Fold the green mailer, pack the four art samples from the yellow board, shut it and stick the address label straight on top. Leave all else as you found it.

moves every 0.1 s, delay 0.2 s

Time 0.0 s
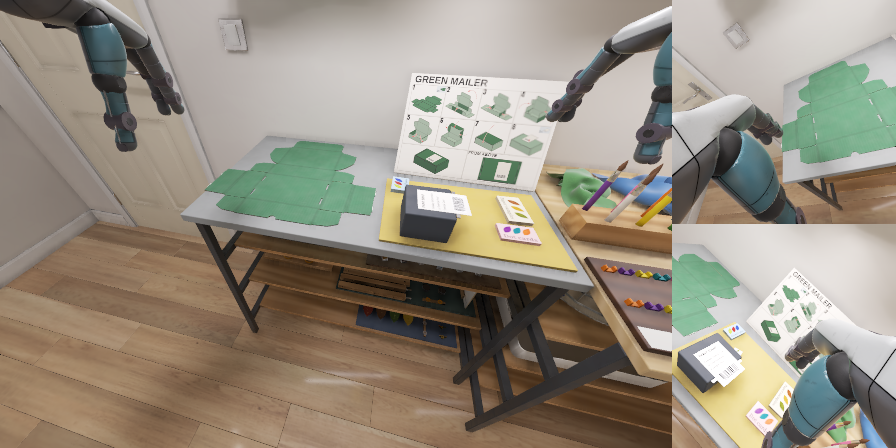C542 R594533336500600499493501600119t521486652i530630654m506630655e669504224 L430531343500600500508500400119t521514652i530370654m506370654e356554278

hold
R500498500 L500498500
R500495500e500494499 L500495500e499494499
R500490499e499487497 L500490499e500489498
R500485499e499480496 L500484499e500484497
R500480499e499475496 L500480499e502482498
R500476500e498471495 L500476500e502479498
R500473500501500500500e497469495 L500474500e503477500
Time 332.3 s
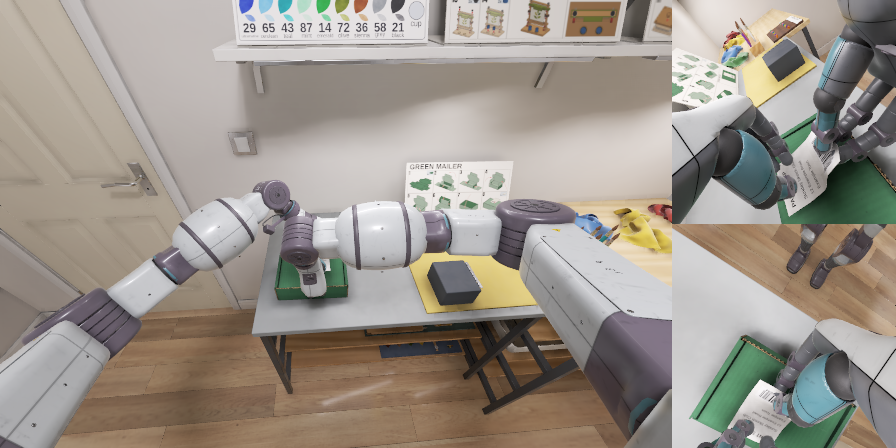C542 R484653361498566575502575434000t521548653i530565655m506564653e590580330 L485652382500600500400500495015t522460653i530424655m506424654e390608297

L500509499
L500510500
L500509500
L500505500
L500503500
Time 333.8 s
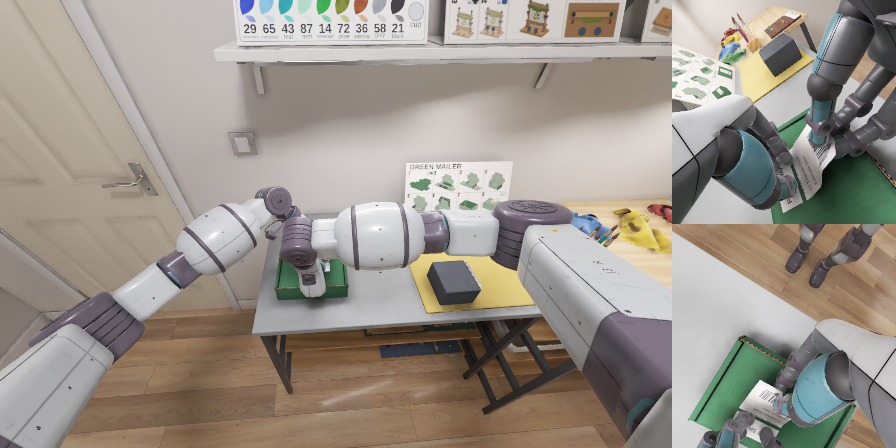C542 R484654362498566575502575434000t521548653i530565655m506564654e590581331 L485657382500600500400500495015t522460653i530424655m506424654e391609297

Rt500507498i500495498 Lm499499500
Rt500508497i500495498
Rt500507498i499496498m501497499
Rt500508497 Li500499500
hold
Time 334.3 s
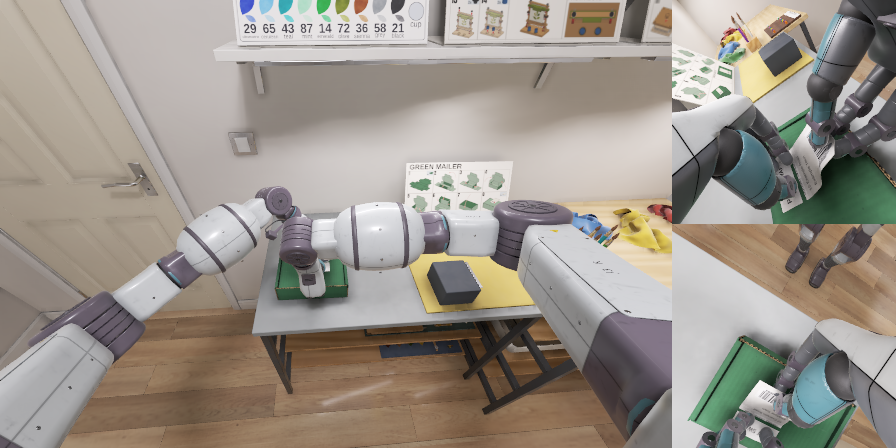C542 R484654362498566575502575434000t521548652i530564654m506563652e590581331 L485657382499600500400499495015t522460653i530424654m505424654e391609297

Rt500506499i500496499
Rt500502500i500499500m500499500
Rt500499500i500501500m499500500 Lt498501500i501500500m501500501
Rm500501500
Rt500499499i500501499
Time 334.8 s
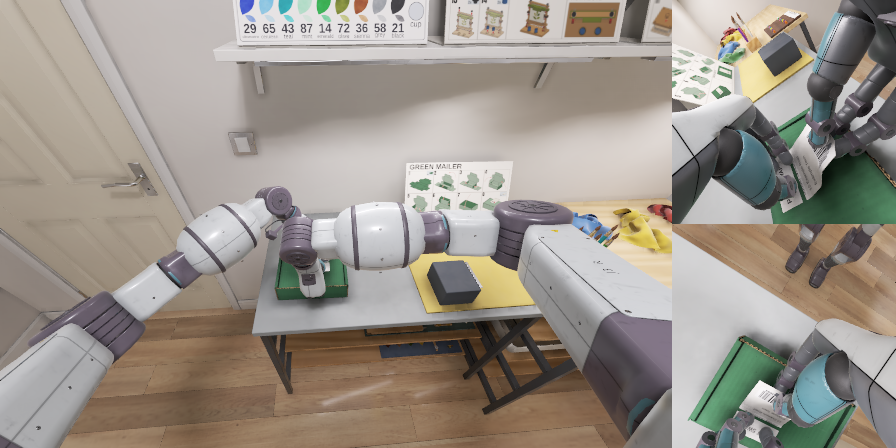C542 R484653361498566575502575434000t521547653i530565655m506564653e590580331 L485657382499600500400499495015t522460653i530424654m505424654e391609297

Rt500499500i500502500m500501500
Rt500497500i500504500m500503499 Li499500500
Rt500493500i500510500m500510499
Rt500491501i500514500m500514500
Rt500494501i500514500m500514501
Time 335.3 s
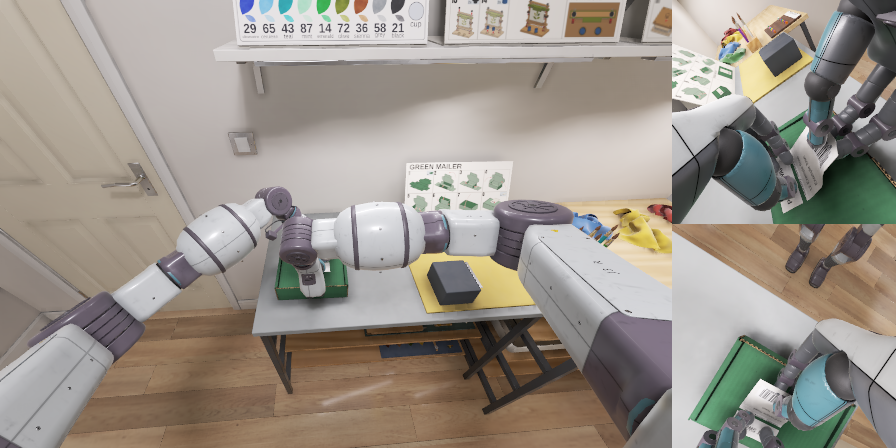C542 R484653362498566575502575434006t521544653i530570654m506569653e590580331 L485657382500600501400500495016t522460653i530424654m506425654e391609296

Ri500510499m500510501
Rm500502501
Ri500502500m500497501 Lm499498501
Ri501500500m500495500 Lt497500501
R500500498i501498501m500496500
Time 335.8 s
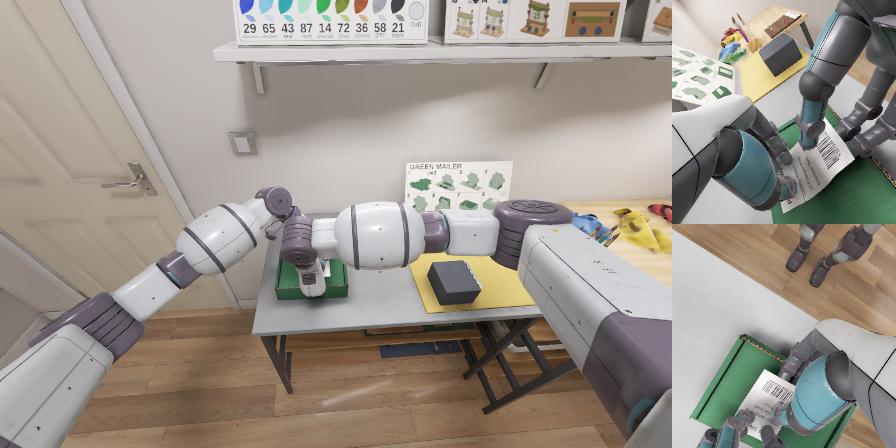C542 R484653362498565576502576435025t521537653i530584654m506582655e590580331 L485657382500600500400500495016t522460653i530424654m506425654e391609296

R500500496i500495500m500497499
R500501492i500495500
R500501489
R500500487i500498500m500498498
R500497482
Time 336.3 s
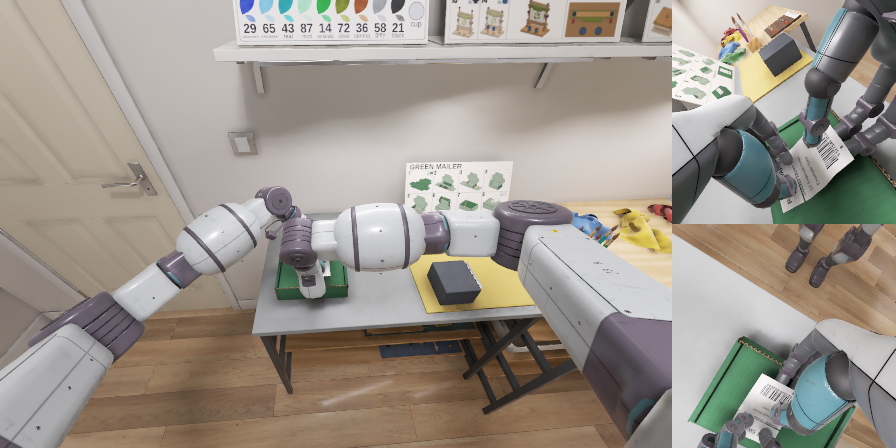C542 R484654360499565576501576435021t521537654i530579654m506578656e590581330 L485657382499600500400499495015t522459654i530424654m505424655e391609296

R501496479 Lm501498500
R503493475 L499510501
R509490474 Lt495504500m500499500
R522487479m500501499 Lm500501500
R536486490m500502500e537486490 Lt494505500
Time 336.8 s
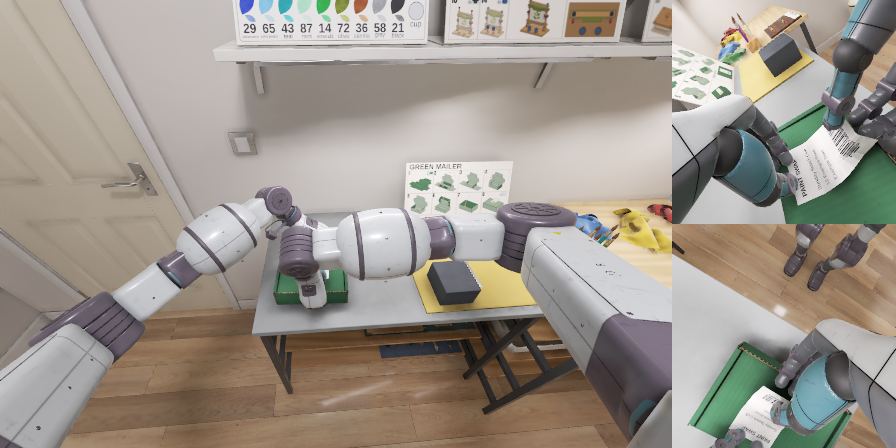C542 R486651350499565576502576435020t521537654i530578654m506576654e592581329 L485657382499600500400499495014t523457653i530424654m506422655e391609296

R547486498m500502501e546482485 Lt494506500m500502500
R551486501m500501501e550482481
R552486503e551482477 Lt494506501
R552487502 L498511501t496504501
R551486502 Lt499499500i500501500m500501500
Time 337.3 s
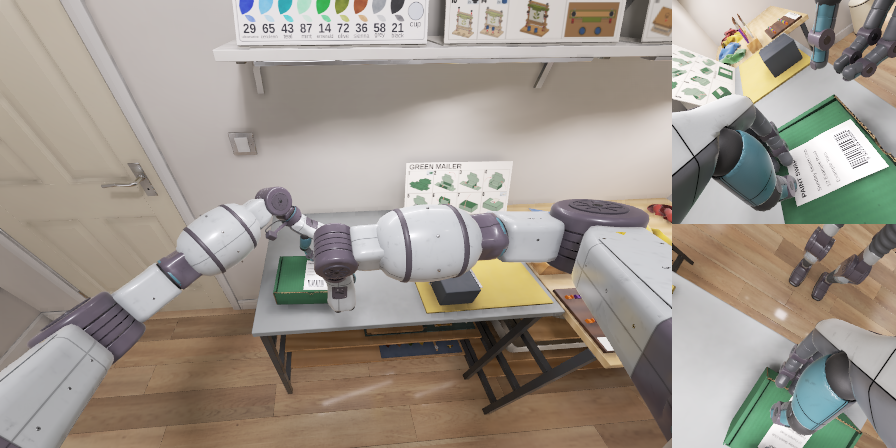C542 R508643347498565576502576435020t521538654i530578654m506578655e615573321 L485657382500600500400500495014t522459652i529425654m506425654e391610296

R548487502 Lt499498500
R531492502
R512498502
R500501502499501500500 Lt499498500i500502500
hold
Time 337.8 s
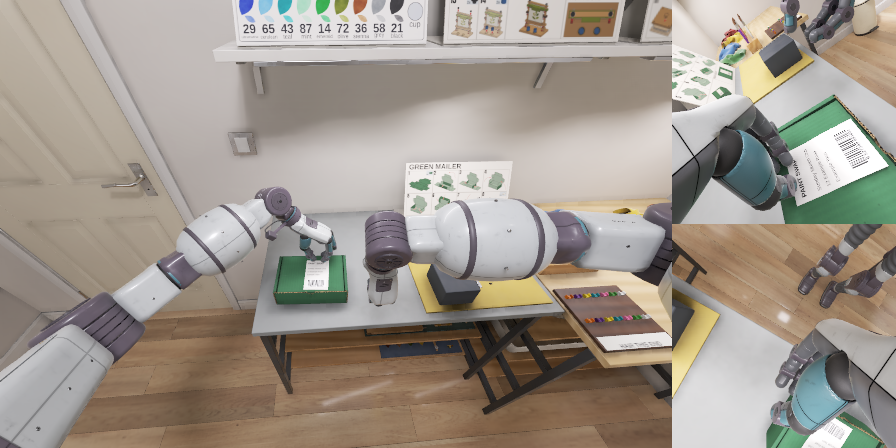C542 R527638348498565576502576435020t521538654i530578654m506578655e632567310 L485657382500600500400500495013t522459652i530425654m506425654e390610297

hold
L499504500
L499498499t499500500i500501499
L498495493m500499500
L498494487t500503500i500498500
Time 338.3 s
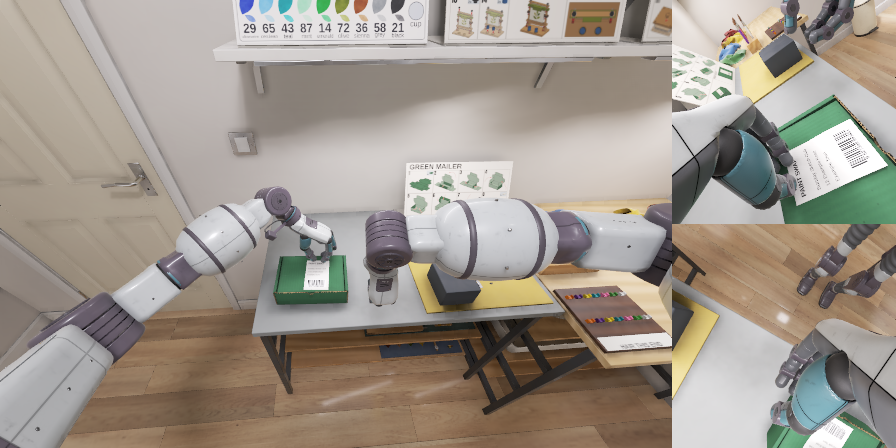C542 R527638347498566575501575434020t521538654i530578654m506578655e632567309 L485657381500600500400500495011t522457653i530426654m506425654e390610296

L498497482t500502501i500498501
L499500485m500499500
L500501492
hold
hold
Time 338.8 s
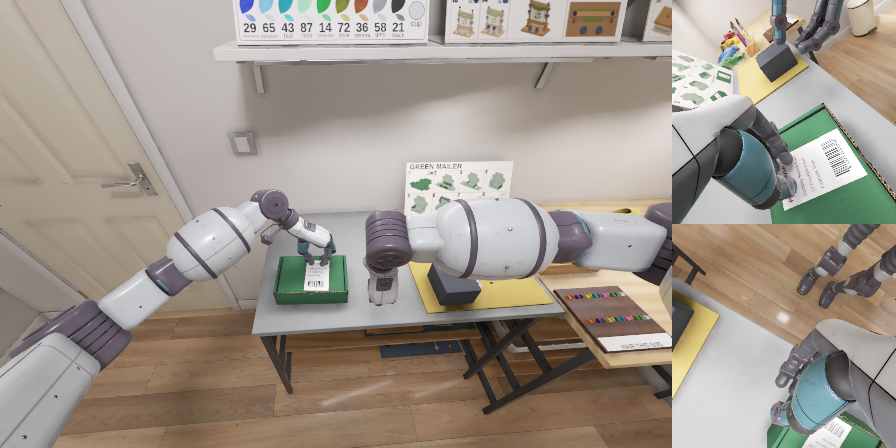C542 R527637348498566575501575434020t521538654i530578654m506578655e632567310 L485655375500600501400500495015t522460653i530424655m506424654e387610292

hold
hold
R500500499 L500498497
R500500500 L501498496
L501502497
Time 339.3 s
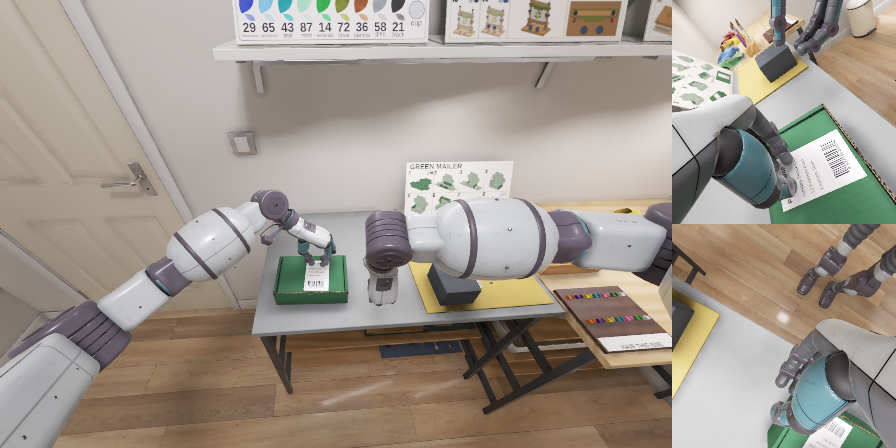C542 R527637347498566575501575434020t521538654i530578654m506578655e632567309 L485654375500600500400500495015t522460653i530424655m506424654e386610292

L500508499
L500511500
L500510500
L500507499
L500503499
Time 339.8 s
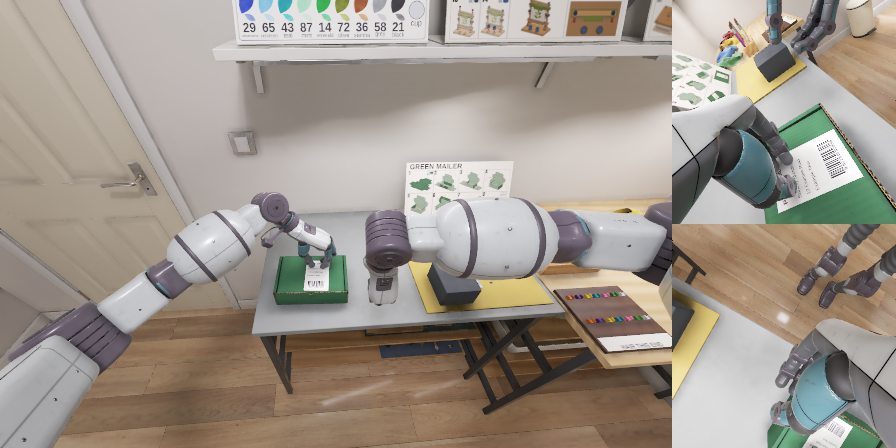C542 R527637348498566575501575434020t521538654i530578654m506578655e632567309 L485657374500600500400500495015t522460653i530424655m506424654e387611291

L500498499t500501500
L500493498t500501500
L500491491
L500493483
L500498478
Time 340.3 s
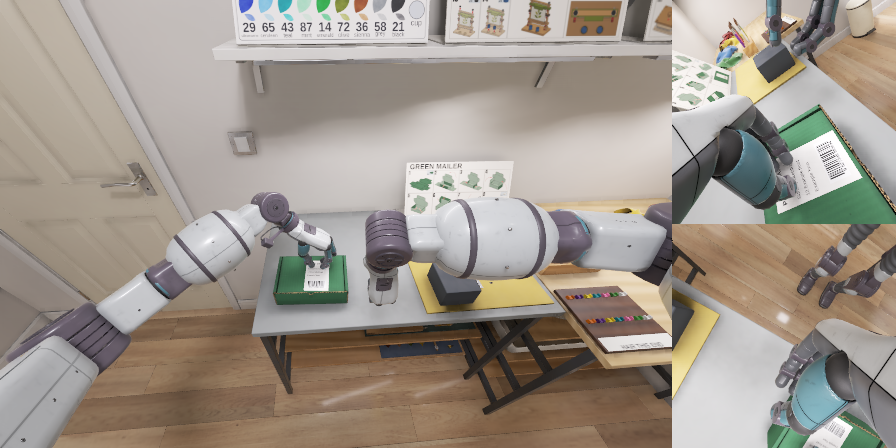C542 R527637347498566575501575434020t521538654i530578654m506578655e632566309 L485655372500600500400500495016t521460653i530424655m506424654e385611290

L499500479
L500504487
L500508496
L500510500
L500510500
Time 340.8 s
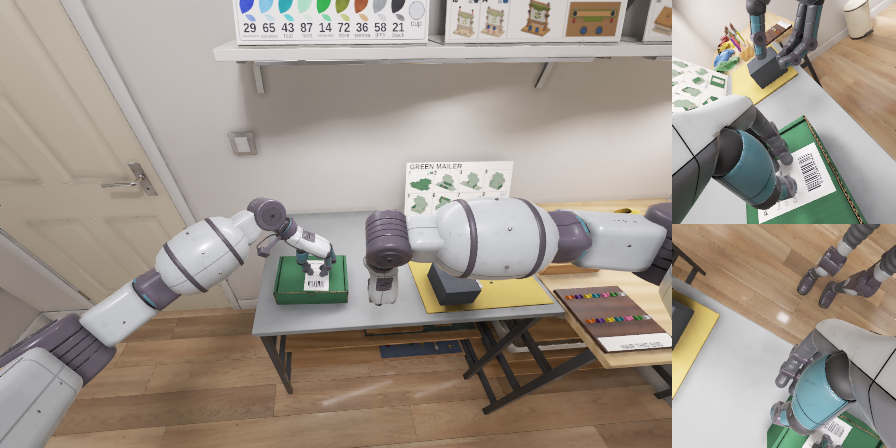C542 R527637348498566575501575434020t521538654i530578654m506578655e632567310 L485655365500600501400500495016t521460653i530424655m506424654e382612286

L500506500
hold
L500497499
L500492498
L500490491
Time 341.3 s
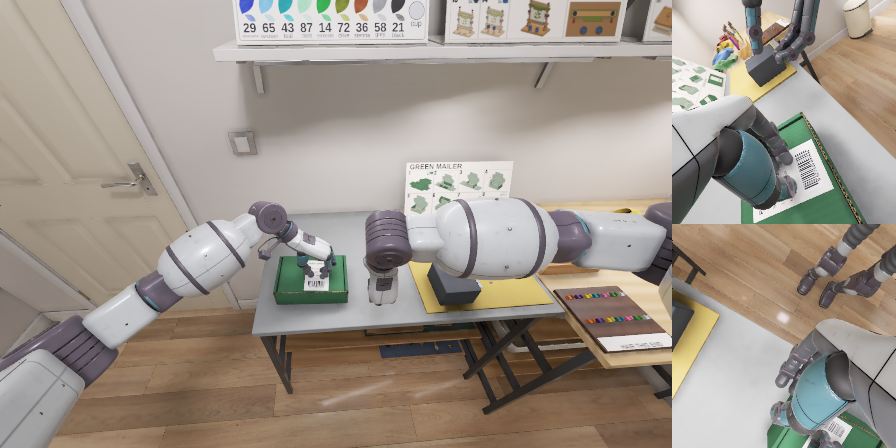C542 R527638348498566575501575434020t521538654i530578654m506578655e632567310 L485657365500600500400500495016t521460653i530424655m506424654e382613286

L500493483
L500497478
L500499479
L499503487
L500508496
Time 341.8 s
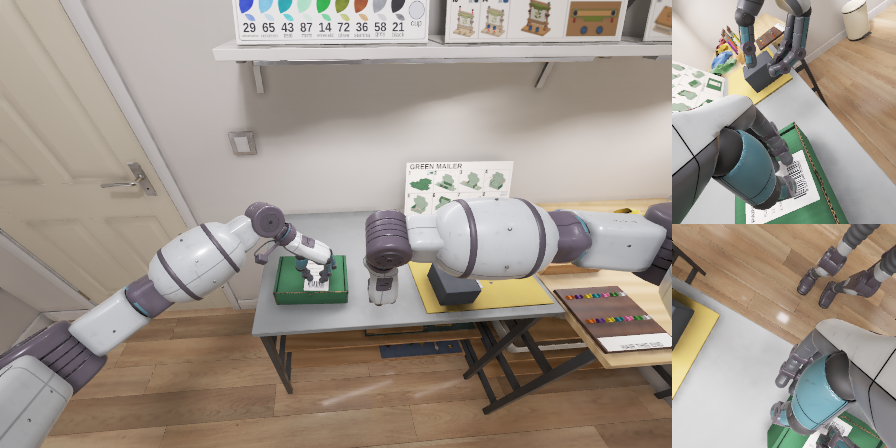C542 R527637348498566575501575434020t521538654i530578654m506578655e632567310 L485654357500600501400500495016t521460653i530424655m506424654e378612282

L500511500
L500510500
L500506500
hold
hold
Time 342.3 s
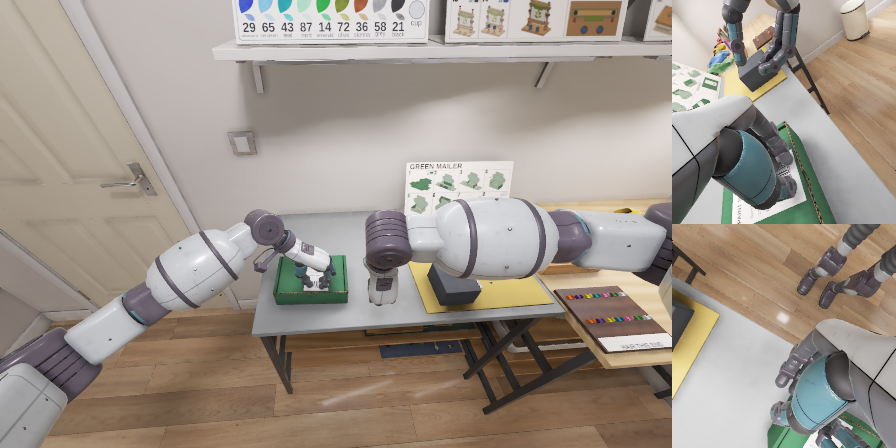C542 R527637348498566575501575434020t521538654i530578654m506578655e632567309 L485658356500600500400500495016t521460653i530424655m506424654e378614281

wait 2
L500503500
L500505500
L500507500
hold
L500508500
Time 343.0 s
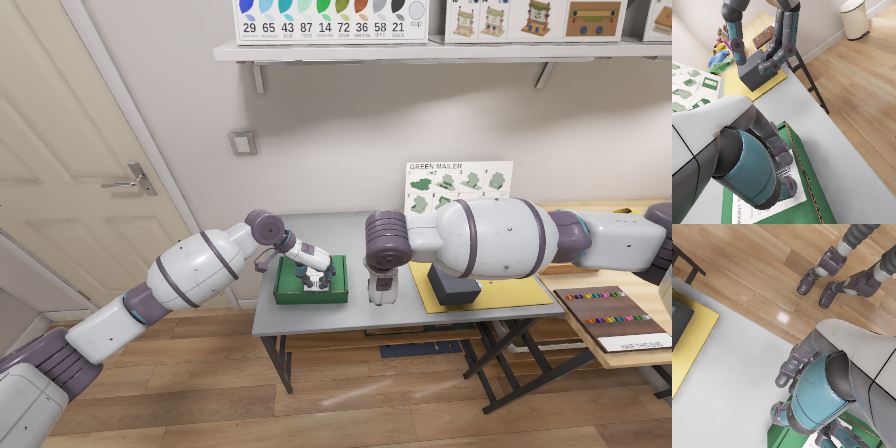C542 R527638348498566575501575434020t521538654i530578654m506578655e632567310 L485658356500600500400500495016t521460653i530424655m506424654e378614281

Lt501500500
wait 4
L500500501
L500493504
L500491517
L500491529
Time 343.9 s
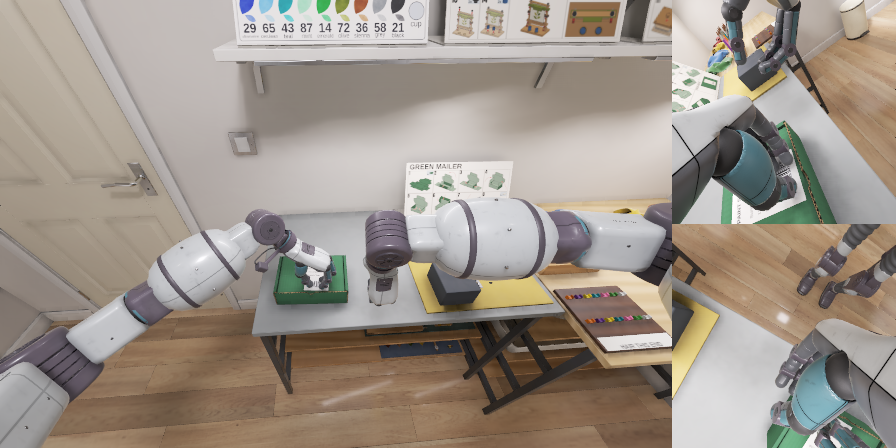C542 R527638347498566575501575434020t521538654i530578654m506578655e632567310 L485657356500600500400500495015t522460653i530424655m506424654e378614281

L501498530
L501502523t499500500
L500506512
L499508505
L500509500
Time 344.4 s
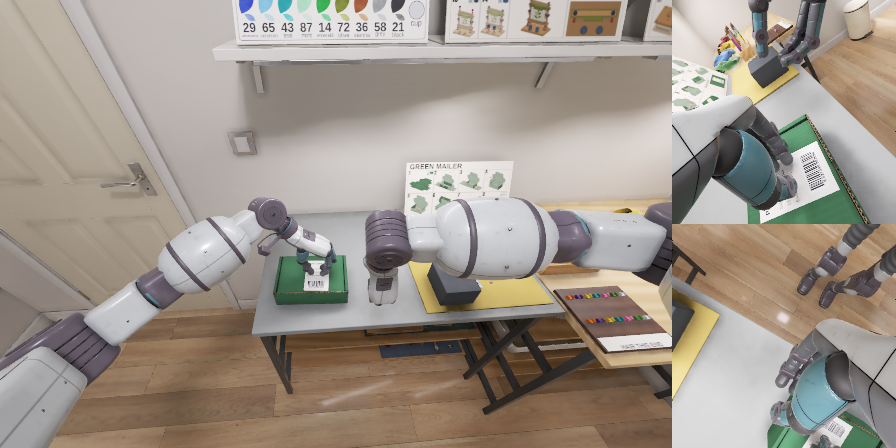C542 R527637347499566575501575434020t521538654i530578654m506578655e632567309 L485656368500600500400500495015t522460653i530424655m506424654e384612288

L500510499
hold
hold
Lt501501501
hold
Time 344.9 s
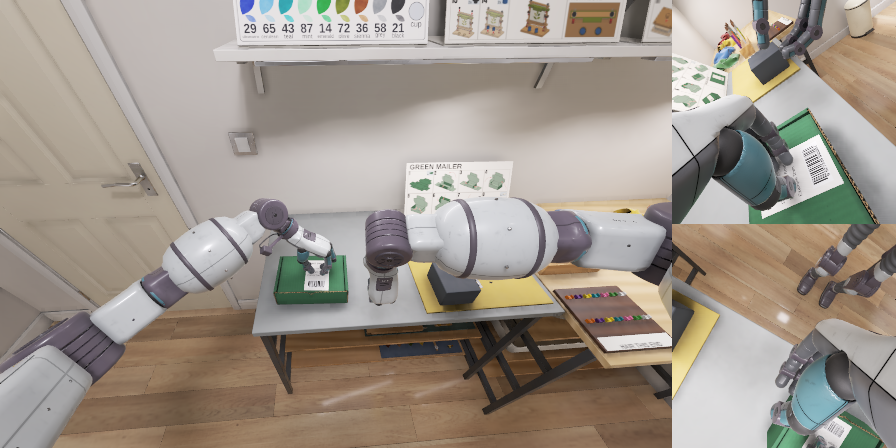C542 R527638348499566575501575434020t521538654i530578654m506578655e632567310 L485657369500600501400500495015t521460653i530424655m506424654e384613288

hold
hold
R502497501t500499500i500501500m500502500 L500495500
R504494501 L499482499t501503500i500498500m500499500
R505492501t500495500i500505500m500505500 L492472498t501503500i500497500m500498500
R505492500t500499500i500501500m500501500 L482471495t500501500i500499500m500499500
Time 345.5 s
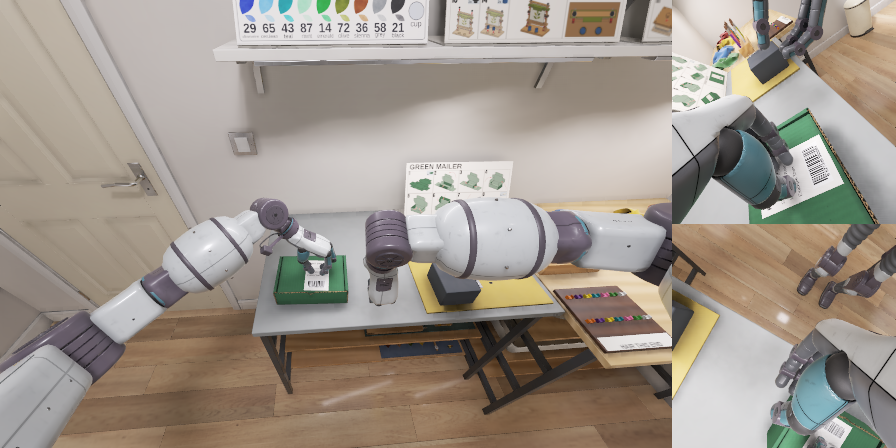C542 R528637347499566575501575434021t521537654i530579654m506579655e633566309 L485656368500600500400500495016t521460654i530424655m506424654e384612288

R505494499t500496500i500504500m500503500 L468478490t500503500i500496500m500496500
R505493500t500499500i500501500m500501500 L458482487t500501500i500499500m500498500
R505493500t500495500i500505500m500504500 L452484486t500504500i500495500m500495500e465484477
R505494500t500499500i500501500m500501500 L451485485t500501500i500499500m500499500
R505494500t500496500i500504500m500504500 L450485486t500504500i500496500m500496500
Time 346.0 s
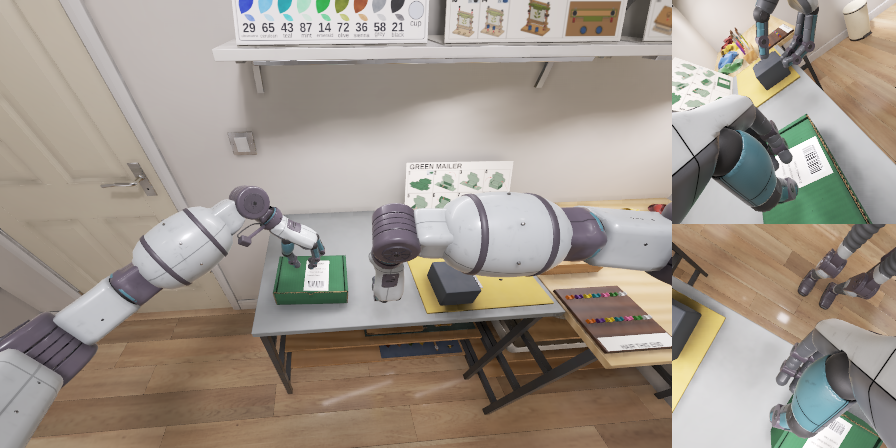C542 R530633348498566575501575434029t521533654i530583654m506583655e635564307 L471644364500600501400500495023t522463653i530421655m506420654e371606281

R505494500t500499500i500501500m500501500 L450485485t500501500i500499500m500499500
R505493500t500496500i500504500m500504500 L450485485t500504500i500496500m500496500
R505494500t501499500i500501500m500501500 L449486485t500501500i500499500m500499500
R505494500t501496500i500504500m500504500 L449485486t500504500i500496500m500496500
R505494500t500494500i500506500m500506500 L453486486t500507500i500494500m500494500
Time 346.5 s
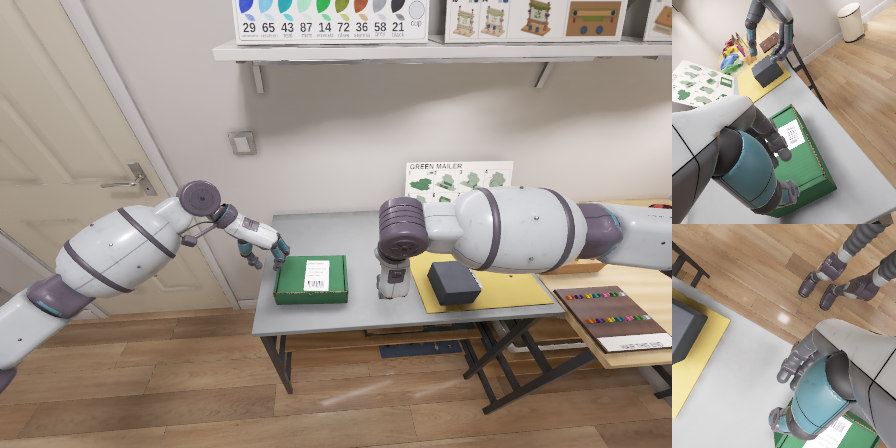C542 R533630348498566575501575434037t521529654i530587654m506587655e638562305 L446636356501600501400501495031t521467653i530416655m506416654e355597267

R503496500t500490500i500509500m500509500 L470491491t500510500i500491500m500491500
Rt500489500i500510500m500511500 Lt500511500i500489500m500489500
Rt500488500i500511500m500511500 Lt500511500i500489500m500489500
Rt500490500i500509500m500509500 Lt500512500i500489500m500489500
Lt500510500i500491500m500491500
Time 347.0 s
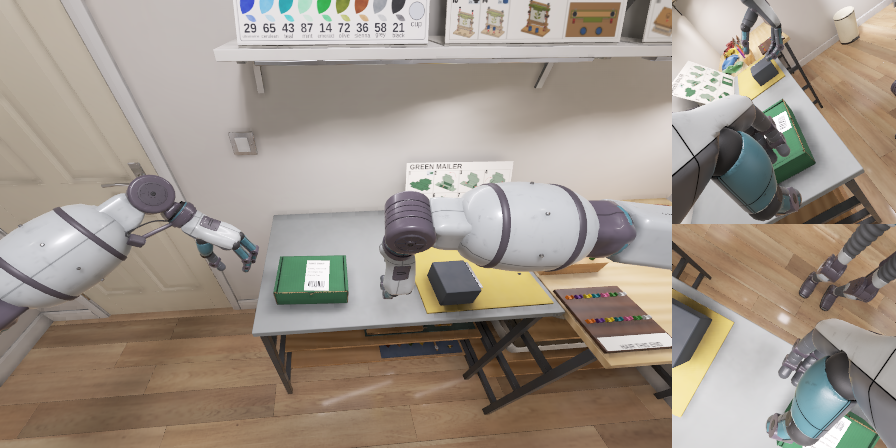C542 R534627348499566575501575434059t521519654i530598654m505598655e639561305 L430631352501600501400501495053t521478654i530405655m506405654e348592260

hold
L499500499
R499500499 L499501499
hold
hold
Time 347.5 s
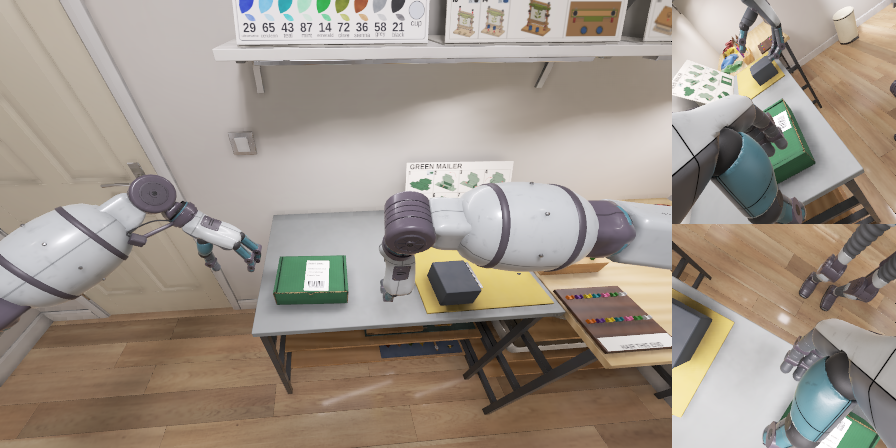C542 R534627348499566575501575434074t521511654i530605654m505605655e639561304 L430631352500600500400500495074t521489654i530395655m506395654e348592259

R500500500
hold
hold
hold
hold
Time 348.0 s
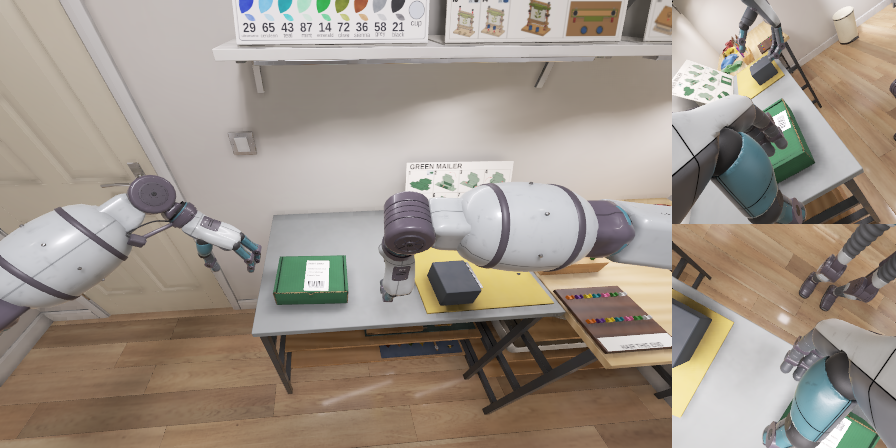C542 R534627347499566575501575434074t521511654i530605654m505605655e639561304 L430631352500600500400500495075t521490654i530395655m506394654e348592259

hold
hold
hold
hold
hold
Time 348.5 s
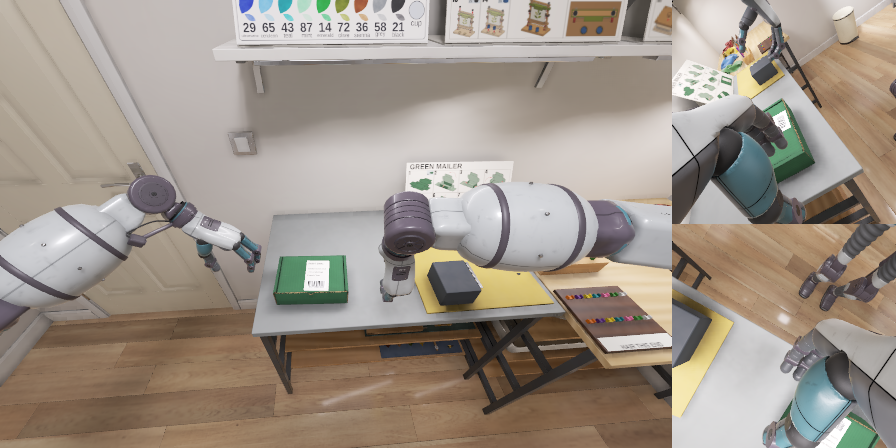C542 R534627347499566575501575434074t521511654i530605654m505605655e639561304 L430631352500600500400500495075t521490654i530395655m506394654e348592259

done
